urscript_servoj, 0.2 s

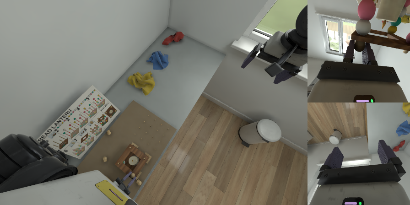R joints 97 23 -86 75 95 -98 53, 611 -110 1448, 0 0 -100, 0 100 0, 94. L joints -18 28 -89 94 -96 -81 111, 57 72 994, 95 -17 -26, 18 98 1, 24. Torso joints 745. Base. Camera 207 32 1789, 31 21 -92, 56 -83 0
servoj([1.7004, 0.3939, -1.5011, 1.3160, 1.6569, -1.7158, 0.9324]) # right
rq_move(0) # right
servoj([-0.3093, 0.4962, -1.5532, 1.6471, -1.6740, -1.4173, 1.9359]) # left
rq_move(189) # left
set_torso([0.745])
set_base([0.000, 0.000, 0.0000])

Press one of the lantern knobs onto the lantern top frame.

servoj([-0.3091, 0.4958, -1.5530, 1.6460, -1.6743, -1.4173, 1.9367]) # left
rq_move(157) # left
